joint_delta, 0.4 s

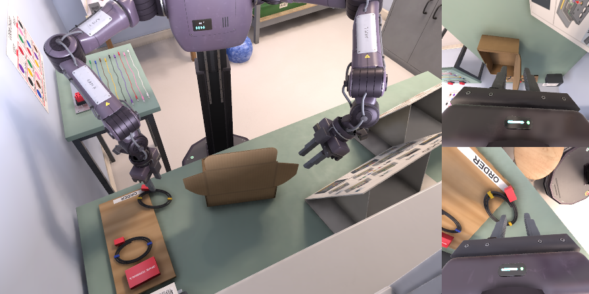R joints 82 50 -102 87 -67 -3 60, 514 -268 915, 4 7 -100, -91 41 -1, 38. L joints 100 44 -116 70 -52 44 38, 597 210 1044, 0 -59 -81, 100 1 -1, 36. Torso joints 823. Base. Camera 1094 -67 1764, -63 4 -78, 13 99 -6

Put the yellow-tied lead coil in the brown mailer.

R494476480472507504407500 L500501500501500500500500 B500500500
